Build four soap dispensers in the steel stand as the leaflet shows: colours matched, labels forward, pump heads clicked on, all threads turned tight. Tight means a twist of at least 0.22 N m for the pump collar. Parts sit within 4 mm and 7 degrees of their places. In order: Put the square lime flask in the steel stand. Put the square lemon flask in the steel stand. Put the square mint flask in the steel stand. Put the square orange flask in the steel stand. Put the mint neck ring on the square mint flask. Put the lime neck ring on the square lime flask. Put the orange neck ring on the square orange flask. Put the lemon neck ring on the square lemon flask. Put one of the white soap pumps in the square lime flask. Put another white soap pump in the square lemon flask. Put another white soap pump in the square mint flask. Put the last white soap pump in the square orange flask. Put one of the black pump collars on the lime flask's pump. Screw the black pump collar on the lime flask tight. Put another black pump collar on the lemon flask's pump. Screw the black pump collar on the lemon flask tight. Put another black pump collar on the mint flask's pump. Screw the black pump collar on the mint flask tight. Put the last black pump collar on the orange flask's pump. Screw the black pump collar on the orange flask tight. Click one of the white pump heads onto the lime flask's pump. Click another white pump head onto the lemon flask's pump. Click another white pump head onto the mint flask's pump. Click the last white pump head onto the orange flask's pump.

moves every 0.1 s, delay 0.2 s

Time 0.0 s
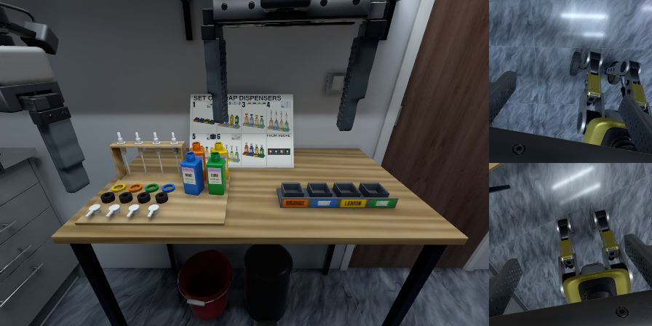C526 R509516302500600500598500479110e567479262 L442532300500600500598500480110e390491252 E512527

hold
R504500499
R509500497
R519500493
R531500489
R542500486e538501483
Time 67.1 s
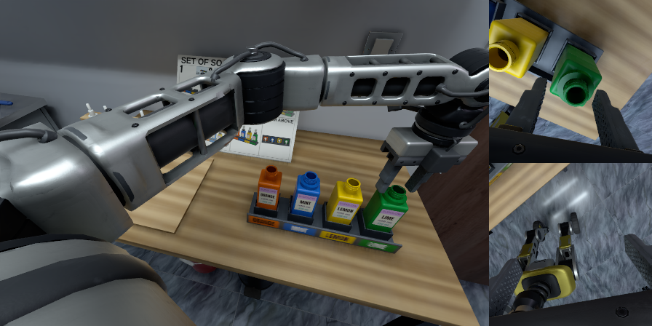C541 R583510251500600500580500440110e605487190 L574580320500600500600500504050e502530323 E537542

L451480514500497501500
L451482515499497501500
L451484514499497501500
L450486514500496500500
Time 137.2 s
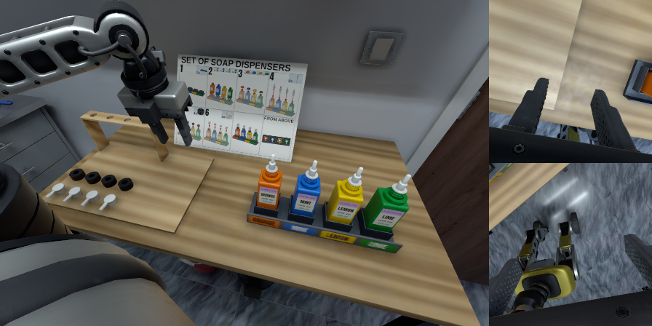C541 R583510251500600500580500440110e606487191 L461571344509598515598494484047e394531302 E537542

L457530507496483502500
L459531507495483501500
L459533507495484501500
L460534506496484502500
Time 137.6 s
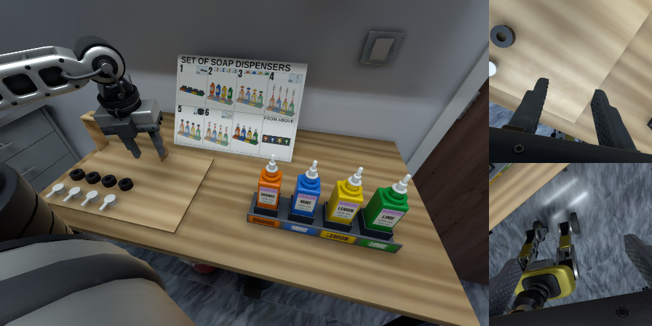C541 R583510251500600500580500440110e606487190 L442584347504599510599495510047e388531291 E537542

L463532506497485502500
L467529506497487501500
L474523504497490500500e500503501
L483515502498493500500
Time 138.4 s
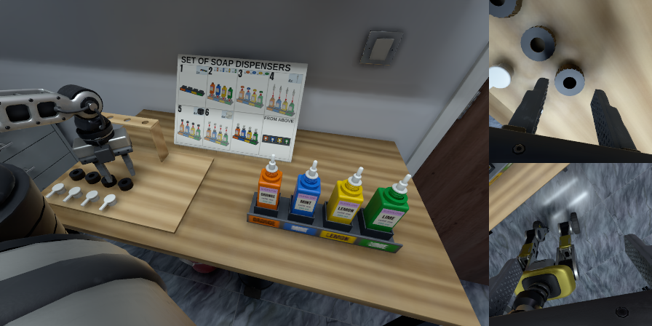C541 R583510251500600500580500440110e606487190 L416606351501600500589499545047e387530288 E537542

hold
L500504500
L500509500
L500514500
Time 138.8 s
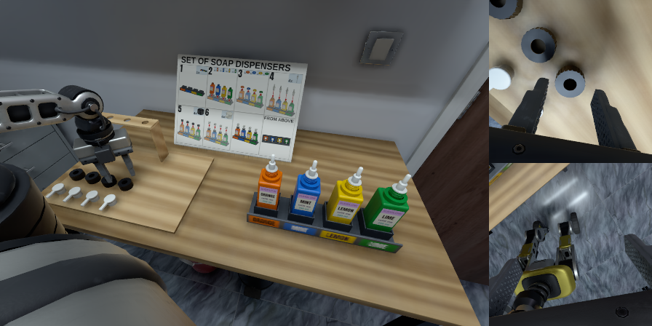C541 R583510251500600500580500440110e606487190 L415606352500600500589500545047e387530289 E537542

L500517500
L500516500
L500511499
L500505500
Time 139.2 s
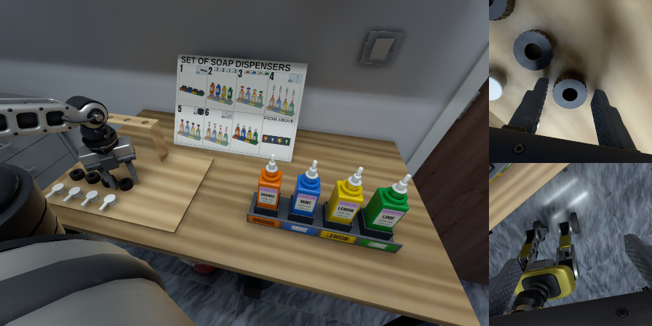C541 R583510251500600500580500440110e606487190 L415613352500600500589500545047e388530290 E537542

L500502500
hold
L500500500500500500475
hold
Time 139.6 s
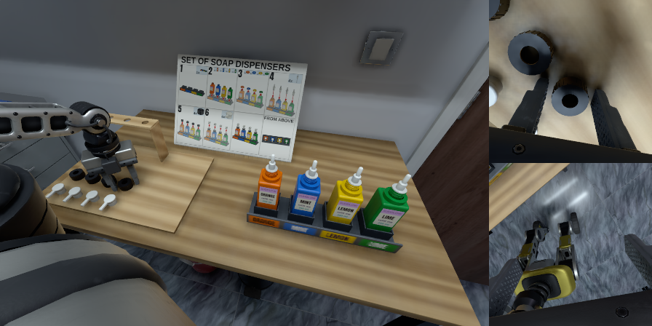C541 R583510251500600500580500440110e606487190 L415615352500600500589500545047e388530292 E537542

hold
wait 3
L501494500
L502487499
L509481498500498500500
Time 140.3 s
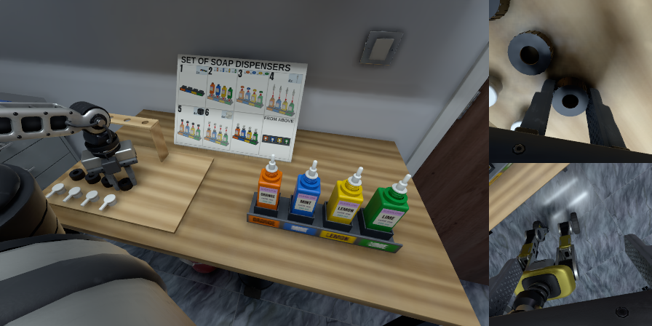C541 R583510251500600500580500440110e606487190 L415615352500600500589500545034e388530292 E537542

L519477496500495500500
L533476494500492500500e501503503
L543477491500489500500e504505509
L547477491500488500500
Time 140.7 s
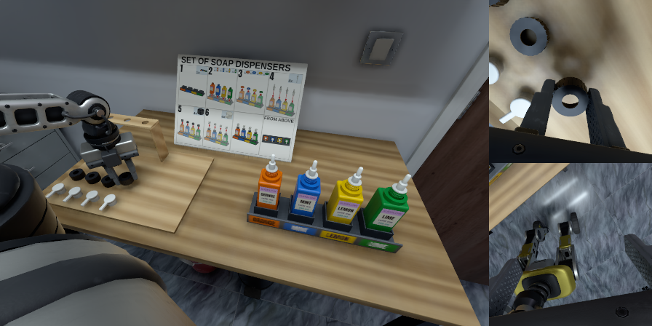C541 R583510251500600500580500440110e606487190 L420607351500600501588500548034e388529290 E537542

L548478490499488500500
L549478490499488499500
L548478491500488499500
L548478491500488500500
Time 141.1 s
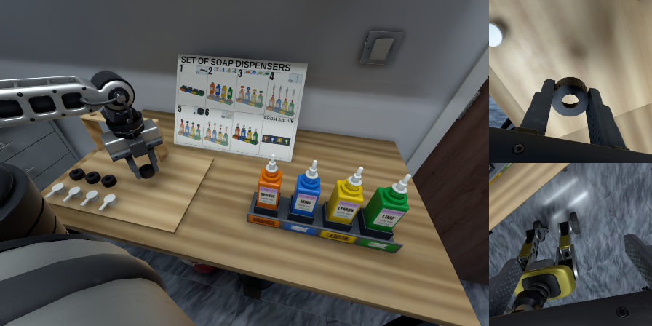C541 R583510251500600500580500440110e606487191 L440597347500600500578500563034e390531296 E537542

L548477490500488500500
L548477490500488500500
L548478490500488500500
L548478491500488499500
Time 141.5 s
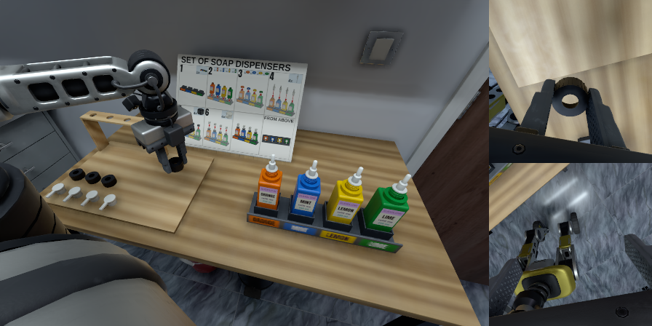C541 R583510251500600500580500440110e606487191 L459588343500600500567500574034e398532308 E537542

Re500500499 L548478491500487499500e538494532
L548478491500487500500e542490530
L548478490500488500500
L548480490500487499500
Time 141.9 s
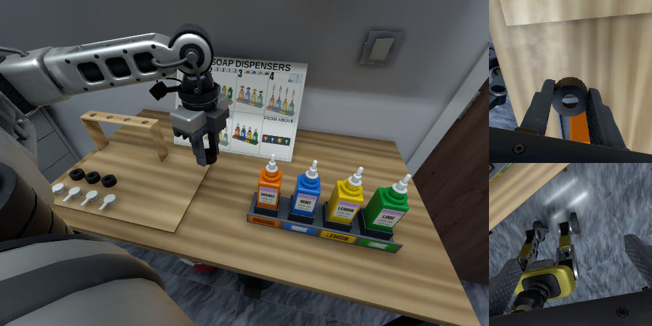C541 R583510251500600500580500440110e606487190 L480578339500600500552500585034e413531323 E537542

L548483490500486499500
L549487490500487500500
L551491490500489500500
L553495490500489499500
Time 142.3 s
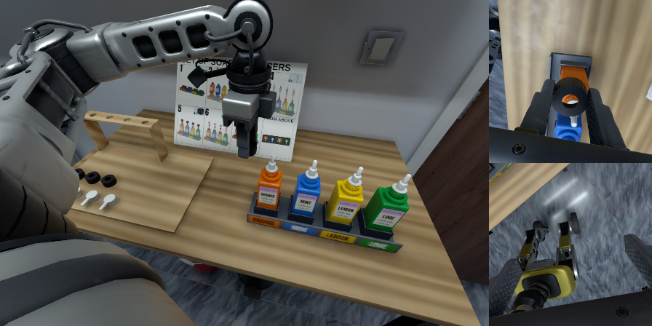C541 R583510251500600500580500440110e605487190 L504568334500600500531500595034e434527334 E537542

L553499489500487499500
L553500489500487499500e551493499
L553500490501487500500e552491494
L553501490501487500500
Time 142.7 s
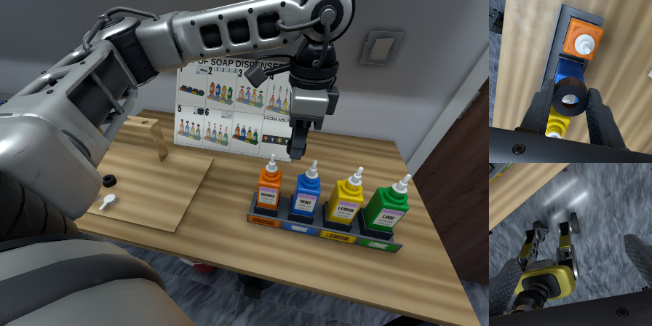C541 R583510251500600500580500440110e605487190 L527565329500600500513500599034e458524338 E537542

L553501490500486499500
L553502490500486499500
L551503490501487499500
L547504491501489499500
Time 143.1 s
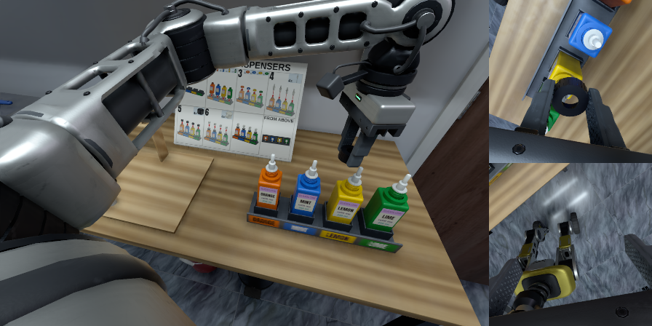C541 R583510251500600500580500440110e605487190 L551565325499600500492500600034e481521334 E537542

L542505493501491499500
L530504496501493499500
L517502498500495499500
L507501500
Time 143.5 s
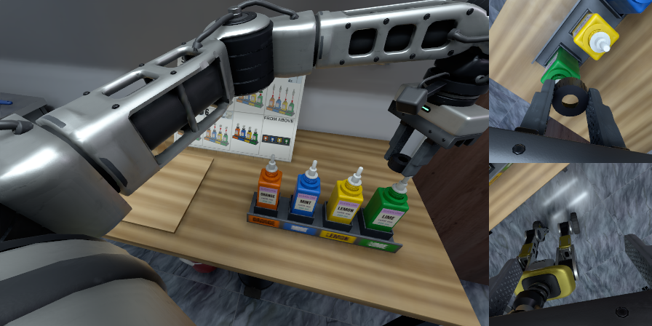C541 R583510251500600500580500440110e605487190 L570566321499600500477500597034e501521323 E537542

hold
hold
hold
L500505500
L499510500
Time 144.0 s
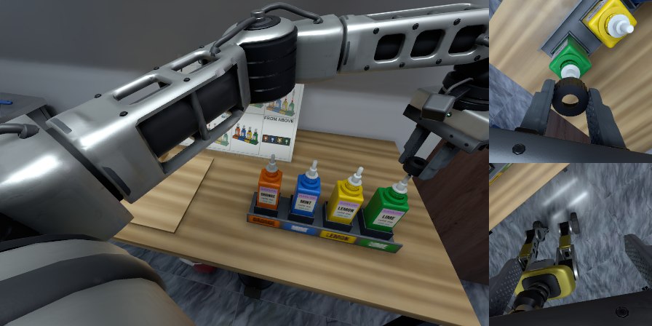C541 R583510251500600500580500440110e605487190 L577567320500600500471500596034e505521320 E537542

L499513500
L500514500
L500514500
L500514500
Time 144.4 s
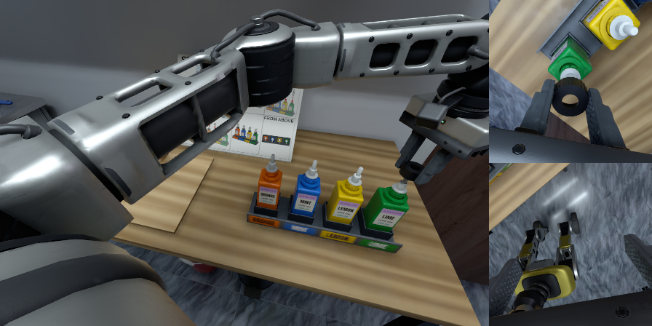C541 R583510251500600500580500440110e605487190 L577571320500600500471500596034e505523321 E537542

L500515500
L500514500
L500512500
L500510500
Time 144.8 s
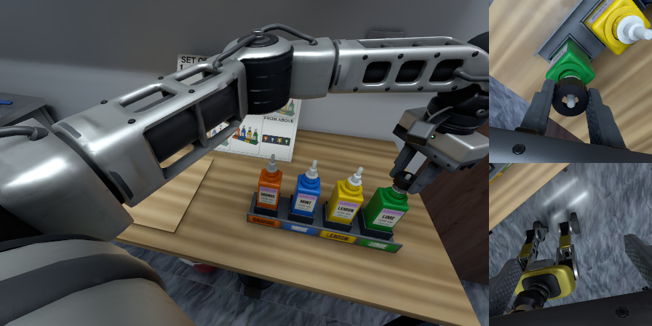C541 R583510251500600500580500440110e605487190 L577576320500600500471500596034e505527321 E537542

L500506501
hold
hold
hold
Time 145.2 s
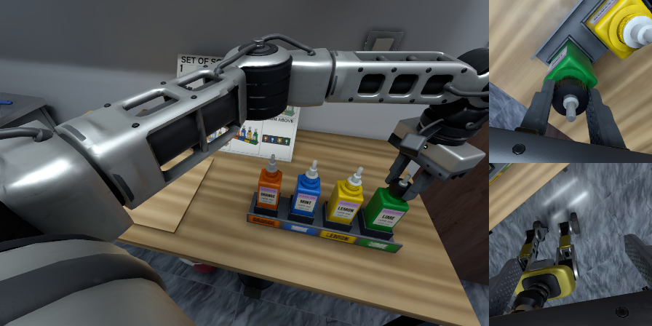C541 R583510251500600500580500440110e606487190 L577581320500600500471500596034e505529322 E537542

L500502500501523500505
L500502500501546500500
L500502501500553500500
L500502501500553500500
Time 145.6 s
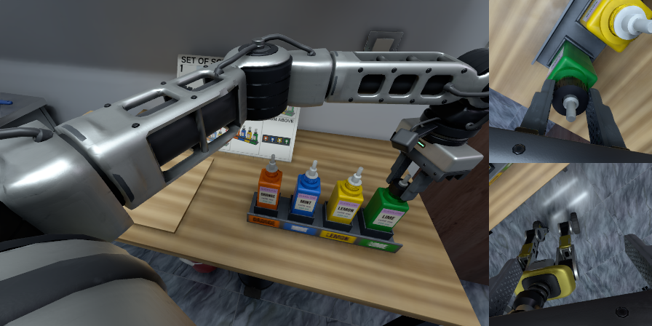C541 R583510251500600500580500440110e606487190 L577581320500600500494500600034e505529322 E537542

L500502500500554500500
L500502500500554500500
L500502500500554501500
L500502500500554501500
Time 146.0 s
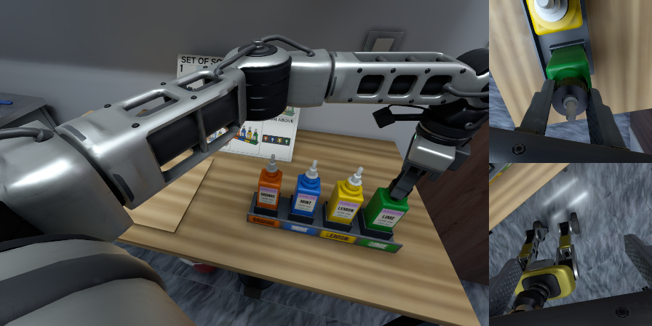C541 R583510251500600500580500440110e606487190 L577581320501600500561500580034e505529322 E537542

L500502500500554500500
L499502500500554500500
L499502500500554501500
L500502500500554501500
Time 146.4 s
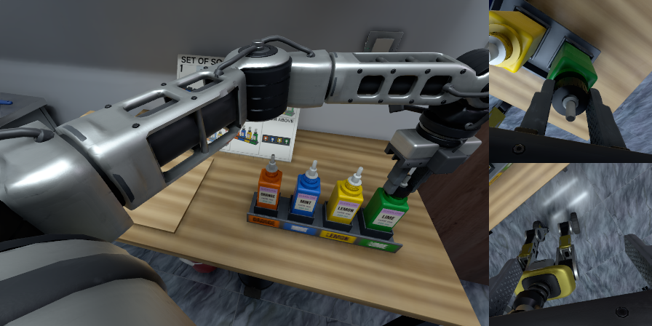C541 R583510251500600500580500440110e606487190 L577581320501600500600499500034e505529322 E537542

L499502500500554501500
L499502500500554501500
L499502500500554501500
L499502500500551501500
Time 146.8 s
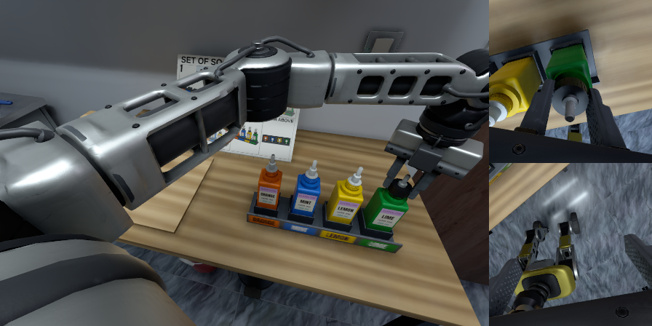C541 R583510251500600500580500440110e605487190 L577582320501600500576500435034e505529322 E537542

L499502500500532501500
hold
L499502500500502500500
hold
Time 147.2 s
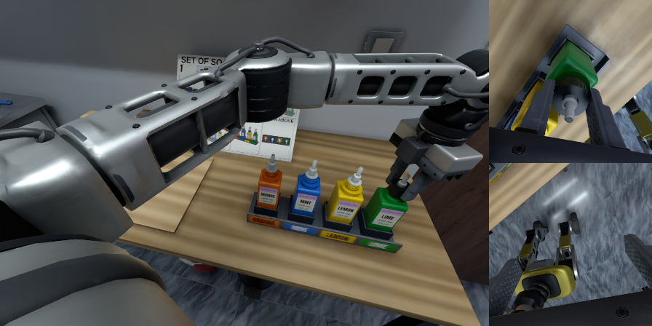C541 R583510251500600500580500440110e606487190 L577582320500600500517500402034e505530322 E537542

hold
L500500500500500500500
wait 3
L500500500500500500510
hold
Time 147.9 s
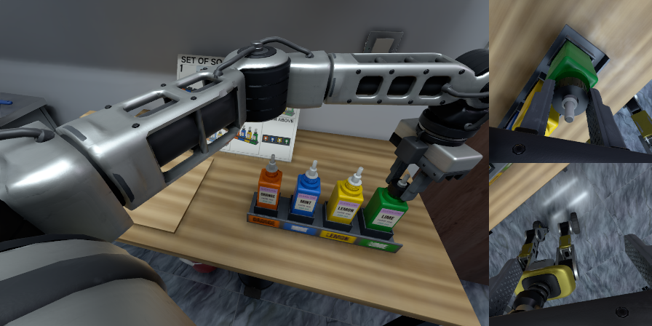C541 R583510251500600500580500440110e605487190 L577582320501600500517500401034e504530322 E537542

L500500500500499500500
L500501500500482501500
L500501500500460501500
L500501500500449500500
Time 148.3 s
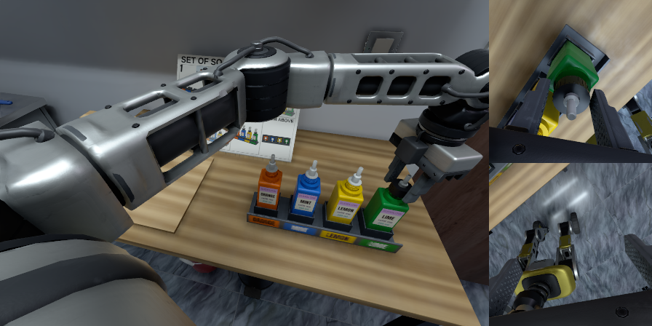C541 R583510251500600500580500440110e605487190 L577582320501600500521500402044e504530322 E537542

L500500500501447500500
L499500500500446500500
L500500500500446499500
L500500500500446500500
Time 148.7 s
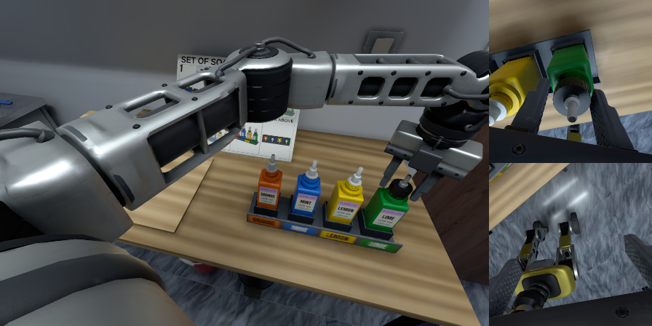C541 R583510251500600500580500440110e606487190 L577582320500600500583500444044e505529321 E537542

L500500500500447500500
L500500500500447500500
L500500500500446500500
L500500500500446500500
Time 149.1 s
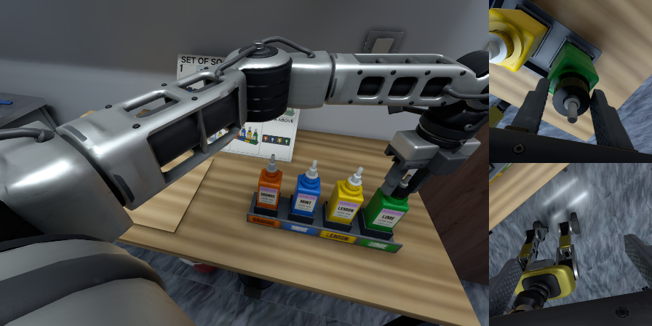C541 R583510251500600500580500440110e605487190 L577582320500600500599500513044e505529322 E537542

L500500500500447500500
L500500500501447500500
L500500500501446500500
L500500499500446499500
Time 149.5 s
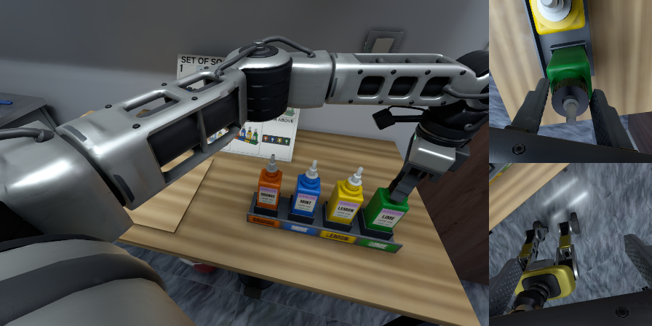C541 R583510251500600500580500440110e605487190 L577582320500600500550500587044e505529321 E537542

L500500500500446499500
L500499500500447500500
L500499500500447500500
L500500500500446500500
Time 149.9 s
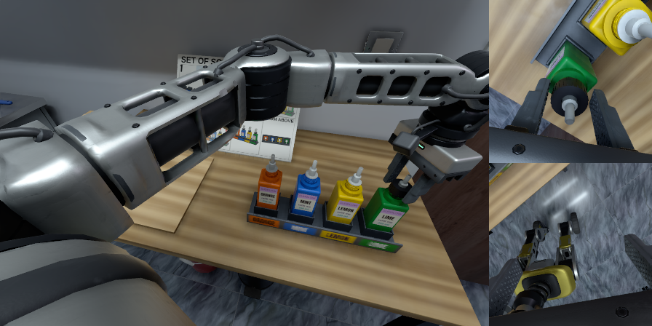C541 R583510251500600500580500440110e606487190 L577582320500600500470500595044e504529322 E537542

L500500500500446500500
L500500500500447500500
L500500500500447500500
L500500500500446500500
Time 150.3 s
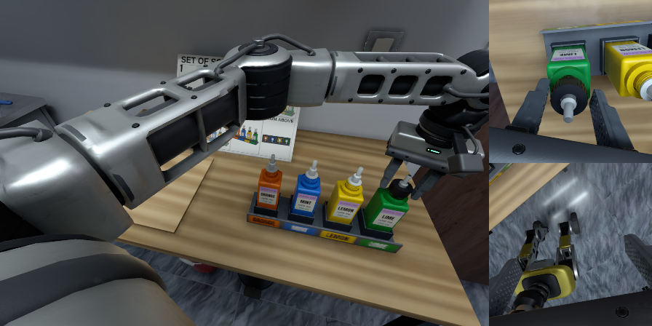C541 R583510251500600500580500440110e605487190 L577582319500600500410500543044e505529322 E537542

L500500500500446500500
L500500500500446500500
L500500500501447500500
L500500500501447500500
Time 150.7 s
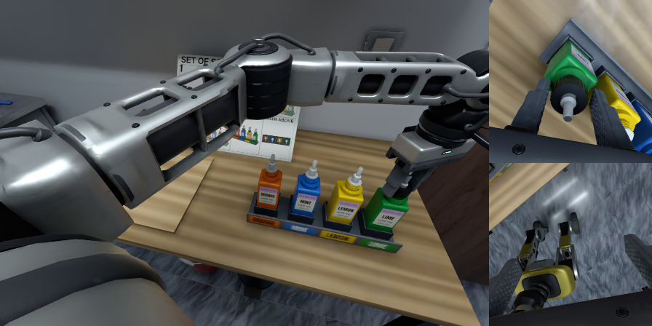C541 R583510251500600500580500440110e605487190 L577582319500600500404500473044e505528322 E537542

L500499500500448500500
L500500500499465500500
L500500500500486500500
hold
